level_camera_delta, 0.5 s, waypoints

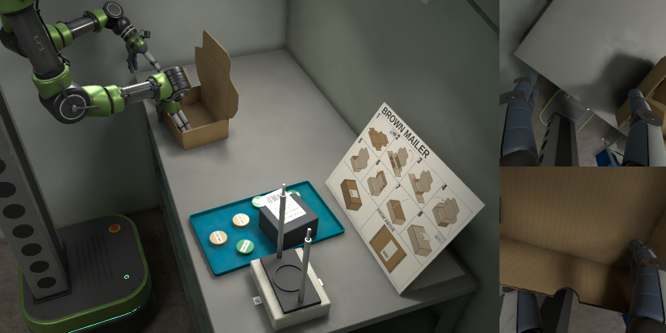R -258 996 1345, 7 99 9, 74 1 -67, 126, tips 0 -75 145, 12 75 147, -12 75 146. L -391 945 1640, 21 98 3, 82 -16 -55, 126, tips 0 79 144, 12 -74 147, -12 -74 146. Base. Camera 1814, 0 66 75, 100 0 0

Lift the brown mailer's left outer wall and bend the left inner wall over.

R495518496507499509492t500500500i500500500m500453507 L506493493496502495499t500501499i500500499m500500500 B500500500
